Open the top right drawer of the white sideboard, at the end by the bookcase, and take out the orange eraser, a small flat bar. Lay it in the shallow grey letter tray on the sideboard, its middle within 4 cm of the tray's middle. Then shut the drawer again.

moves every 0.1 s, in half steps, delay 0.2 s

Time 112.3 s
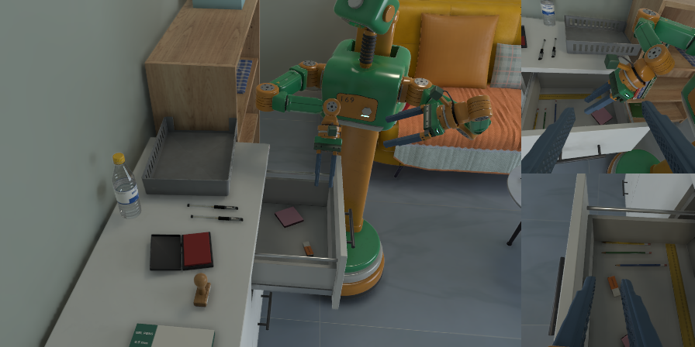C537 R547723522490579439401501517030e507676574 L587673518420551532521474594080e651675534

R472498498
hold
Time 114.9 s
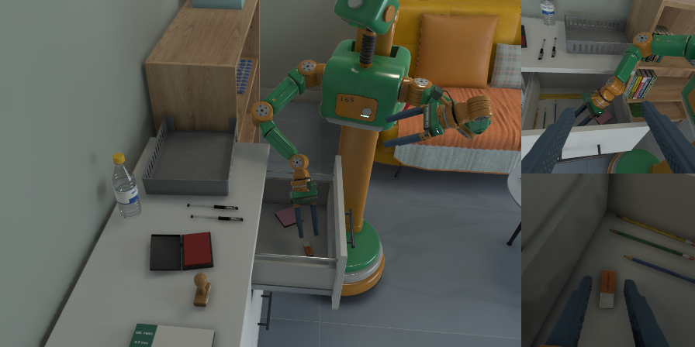C537 R541767513513577438402500479038e503698585 L587673518420551532521474594080e651675534

R500532494499498501500
R501540493
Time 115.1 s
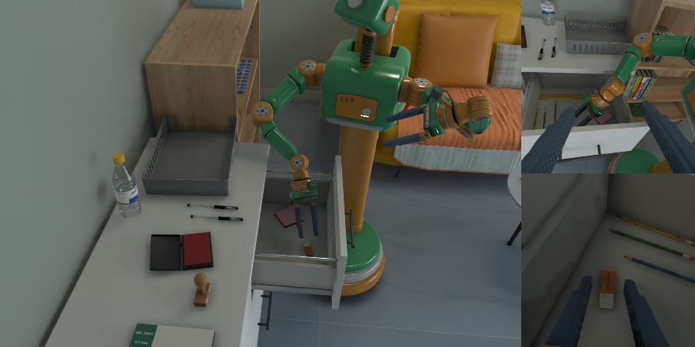C537 R541768512513577438402500480038e504698584 L587673518420551532521474594080e651675534

R501540493
R500536494499500499500
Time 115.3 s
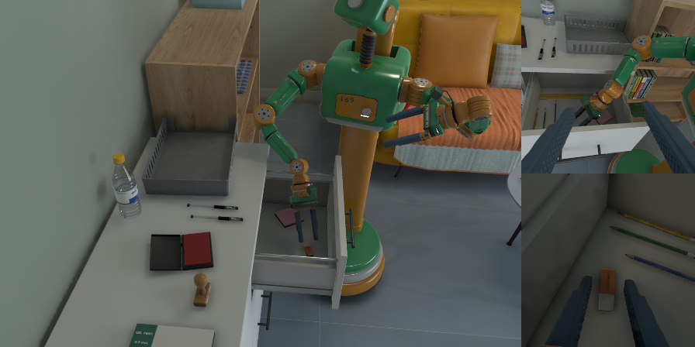C537 R541772511513577437402500479038e505700584 L587673518420551532521474594080e651675534

R498530496
R499516499
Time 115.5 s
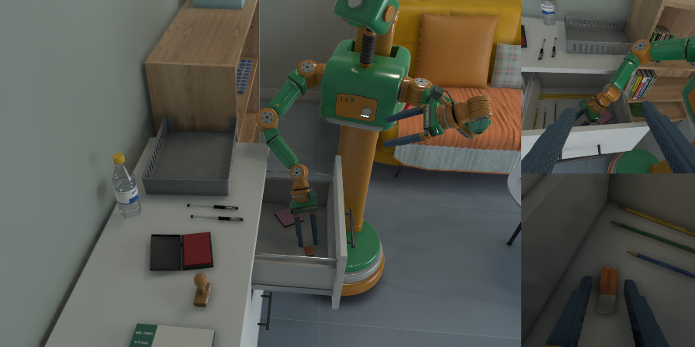C537 R541777510513577437402500479038e508703583 L587673518420551532521474594080e651675534

R501504501
hold
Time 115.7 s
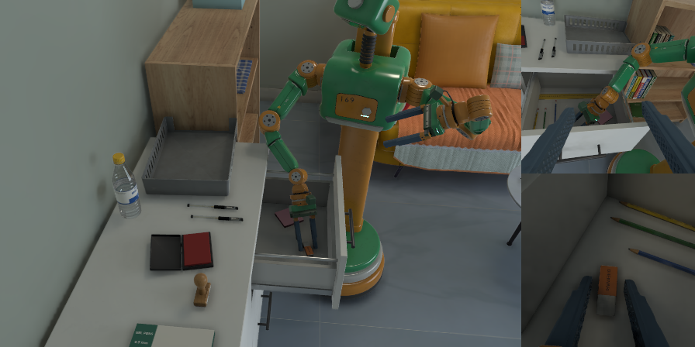C537 R541780510514576437402500479038e510705583 L587673518420551532521474594080e651675534

hold
R500498503500500500462
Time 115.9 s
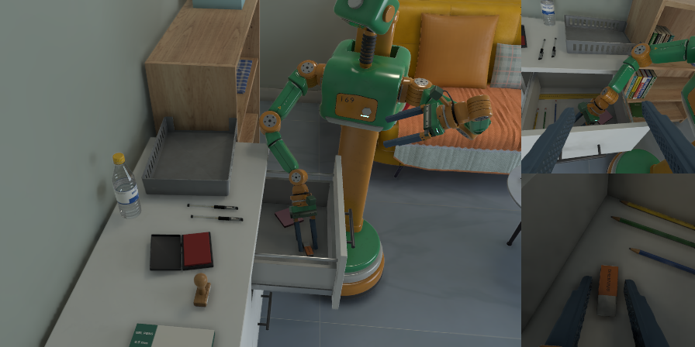C537 R541780510514576437402500479038e510706583 L587673518420551532521474594080e651675534

hold
R499500501
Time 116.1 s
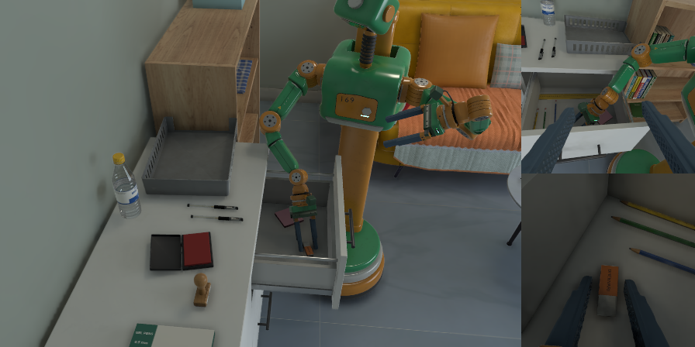C537 R541780510514576437402500479035e510706583 L587673518420551532521474594080e651675534

hold
R500496503
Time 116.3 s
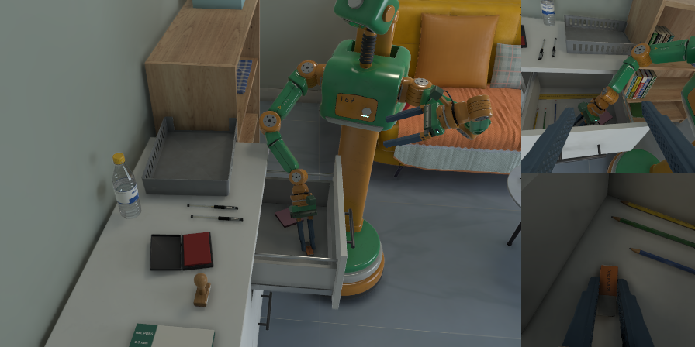C537 R541780510514577437402500479020e510706583 L587673518420551532521474594080e651675534

R497474503500502500500
R494450503500506500500e479470499
